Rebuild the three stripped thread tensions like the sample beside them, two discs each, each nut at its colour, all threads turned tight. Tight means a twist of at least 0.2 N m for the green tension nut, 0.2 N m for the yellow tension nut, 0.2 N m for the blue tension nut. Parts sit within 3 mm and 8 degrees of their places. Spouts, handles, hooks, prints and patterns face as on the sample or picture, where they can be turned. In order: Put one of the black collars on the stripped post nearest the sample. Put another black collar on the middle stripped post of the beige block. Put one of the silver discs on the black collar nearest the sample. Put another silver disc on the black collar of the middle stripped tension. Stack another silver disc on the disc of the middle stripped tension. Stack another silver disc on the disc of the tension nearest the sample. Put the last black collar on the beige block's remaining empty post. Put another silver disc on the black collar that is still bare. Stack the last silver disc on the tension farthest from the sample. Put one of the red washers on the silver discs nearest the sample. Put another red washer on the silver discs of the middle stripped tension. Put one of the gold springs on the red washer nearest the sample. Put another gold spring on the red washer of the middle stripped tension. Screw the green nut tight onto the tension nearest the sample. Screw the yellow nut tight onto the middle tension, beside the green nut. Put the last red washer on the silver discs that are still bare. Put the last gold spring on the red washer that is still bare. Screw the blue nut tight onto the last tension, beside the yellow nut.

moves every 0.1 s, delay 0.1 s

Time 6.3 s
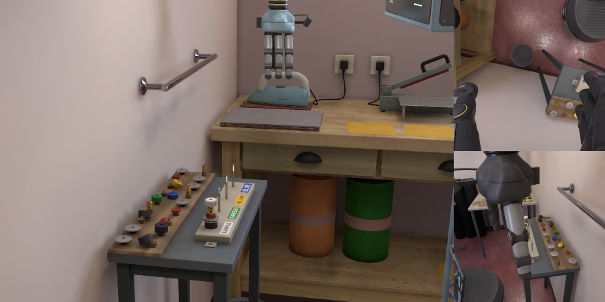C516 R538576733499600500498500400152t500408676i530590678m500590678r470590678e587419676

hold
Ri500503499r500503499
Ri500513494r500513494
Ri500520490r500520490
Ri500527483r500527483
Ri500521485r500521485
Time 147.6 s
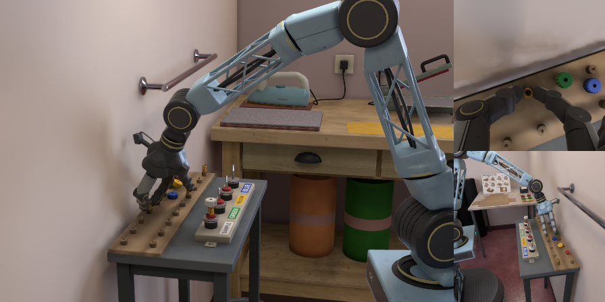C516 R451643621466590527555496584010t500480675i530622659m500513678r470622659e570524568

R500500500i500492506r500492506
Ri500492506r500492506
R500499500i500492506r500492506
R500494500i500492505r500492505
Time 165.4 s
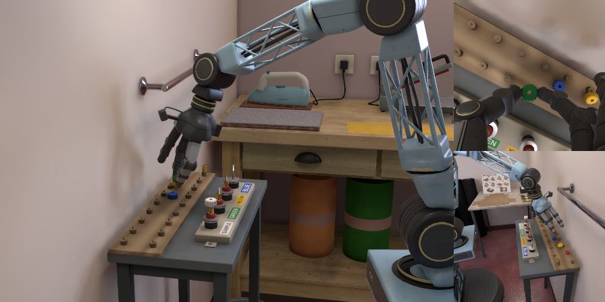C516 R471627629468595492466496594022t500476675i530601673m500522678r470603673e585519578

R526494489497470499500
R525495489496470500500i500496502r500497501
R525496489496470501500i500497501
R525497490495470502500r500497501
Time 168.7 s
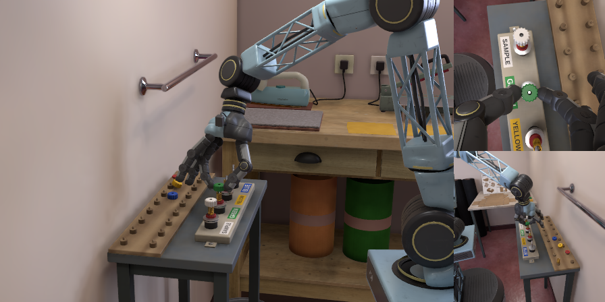C516 R495630618478590462411497546022t500476675i530594676m500521678r470594676e593518580

R503501498500532500500
R502501498500532500500
R502501498501526500500
R502501498501519500500
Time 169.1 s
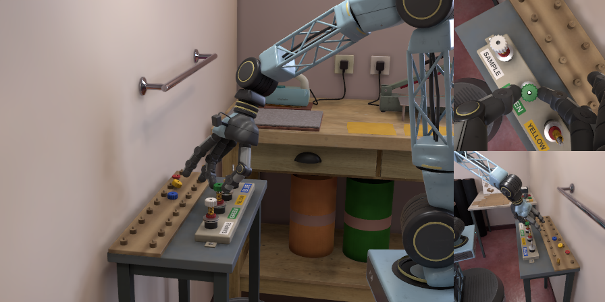C516 R495630618464590474438497578022t500476675i530594676m500522678r470594676e605516577

R501500499500510500500
hold
R500501500
hold
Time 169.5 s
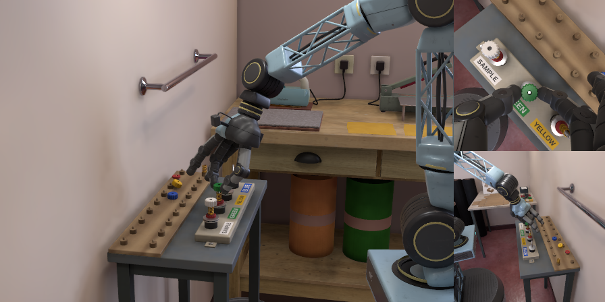C516 R496630618462590477445497583022t500476675i530594676m500522678r470594676e608516576

hold
Rt500504499m500492497
R500501500500499500500t500501500m500499500
R500501500500498500500t500499500m500501500
R500500500500497500500
Rt500499500m500501500
R499500500501498499500t500498500i500502499m500501500r500502499
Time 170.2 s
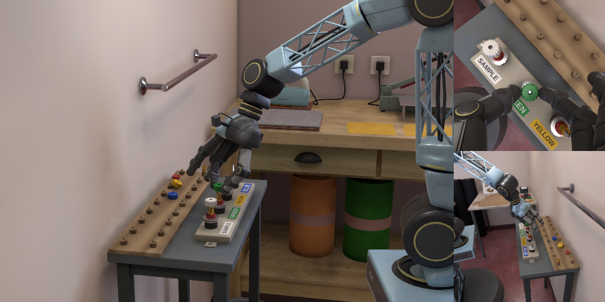C516 R496630618462590477443497582026t500475675i530594676m500524678r470594676e607516576

R497501501504499495500t500496500m500504500
R493502501506499490500
R487501499508500487500m500502500
R483501499509499487500
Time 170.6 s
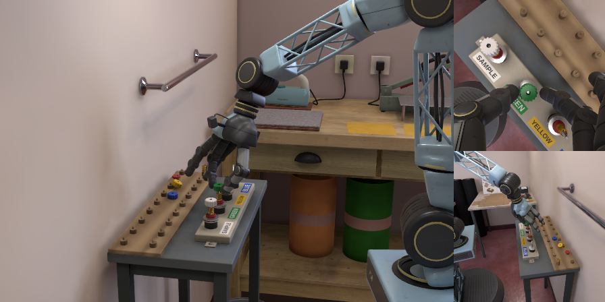C516 R494630618471594481441498581033t500471676i530596675m500527678r470596675e602517577

R480499501510498487500
R478500506509498487500t500502499
R480500512509497487500
R486500518509496488500t500506498
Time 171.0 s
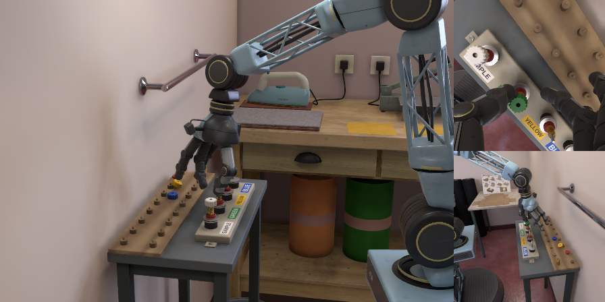C516 R487630619489599492440499580039t500465676i530596675m500527678r470596675e589519577

R495500522507495492500t500508498
R505500524504494495500t500510498
R517500522501492498500t500508498
R521501513500491500500t500501500
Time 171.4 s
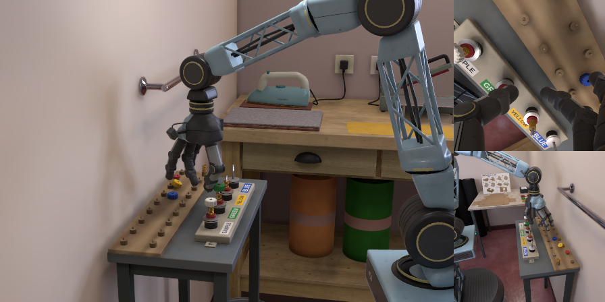C516 R485630626500600500435500576029t500476674i530596675m500527678r470596675e582520578

R521501501500491500500t500498501
R519500493500491500500t500496501
R514500486500491500500t500495502i500510495r500510495
R510500481500491500500t500494502
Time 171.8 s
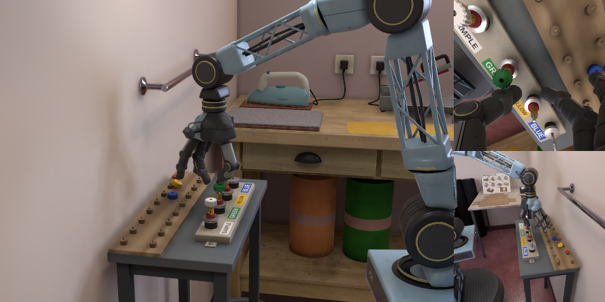C516 R493631627499600500426500567029t500475674i530597675m500527678r470596675e589518578

R502500479500491500500t500495502
R496500478500491500500
R488500480500490500500t500497501r500501500
R483500484500490500500
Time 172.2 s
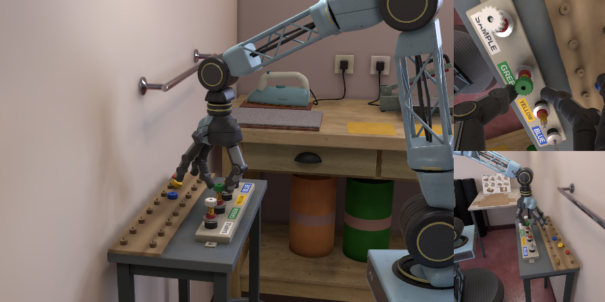C516 R494631619499600500418499557036t500469676i530606671m500527678r470605670e592518576

R480500491500489500500t500501500
R479500498500489500500t500503499
R480500505499489500500t500504499
R482501511499489500500t500507498
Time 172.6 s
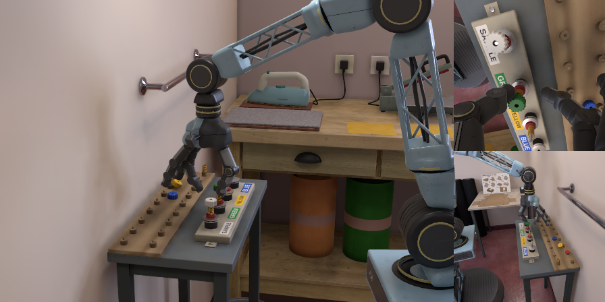C516 R486631615500600500410500544040t500464677i530606670m500527678r470606671e585519576

R488501518500489500500t500508498
R496500523501488500500t500509498
R507500524500488501500
R514501518500488501500
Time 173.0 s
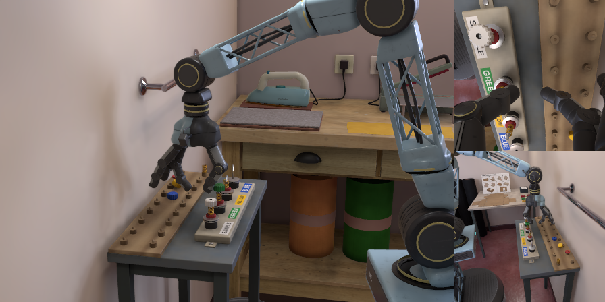C516 R481630621500600500405500530028t500476674i530606670m500527678r470606671e581520578

R518501509500488501500t500496501
R519501502500488500500t500495501
R519501494500488500500t500493501
R518500487500489500500t500493502
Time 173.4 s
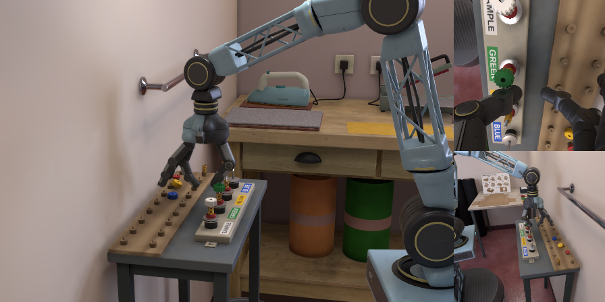C516 R488631624499600500401499514029t500475674i530606670m500527678r470606671e587519578

R513500482500489500500t500494502
R507500478500490500500t500495501
R500500477500490500500
R494500479500490500500
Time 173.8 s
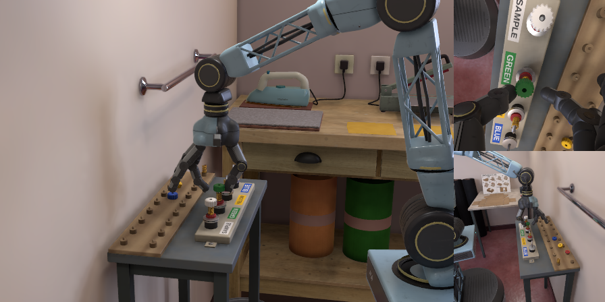C516 R493631617499600500400499499037t500468676i530606670m500527678r470606671e592518576

R488500484500491499500t500502500
R483500489500491499500
R480500495500491500500t500504499
R479500502500492501500t500507499
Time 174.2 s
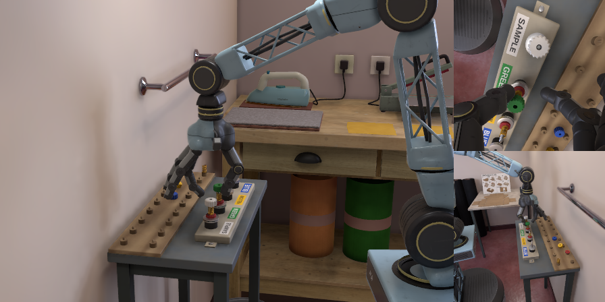C516 R488631610500600500401500485040t500464677i530606670m500527678r470606671e588519576

R481501512500492501500t500509498
R486501522500492500500t500509498
R496501526500492500500
R506501524499493500500
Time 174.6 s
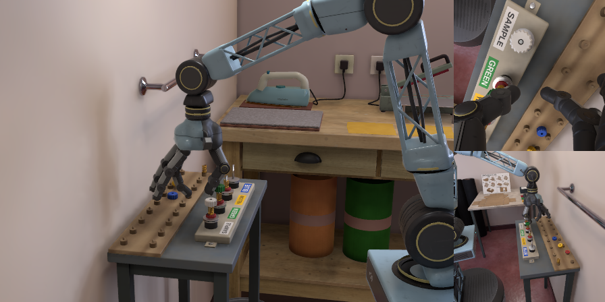C516 R481631614500600500403500475027t500477674i530606670m500527678r470606671e582520578

R514501517500495501500t500496502
R519501512500496501500t500494502
R522501503500496500500t500492502
R523500497500497500500t500492502
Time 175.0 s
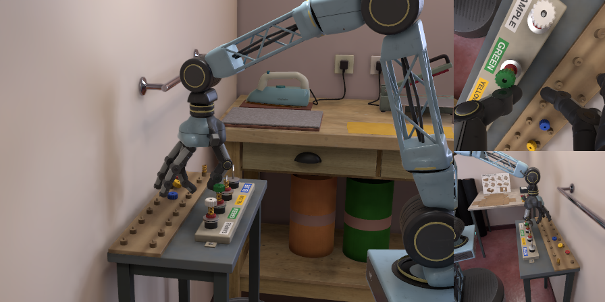C516 R486631620499600500405499468028t500476674i530606670m500527678r470606671e586519578

R518501491t500493502
R514500488500499500500t500495501
R510500493t500498500
R508500498
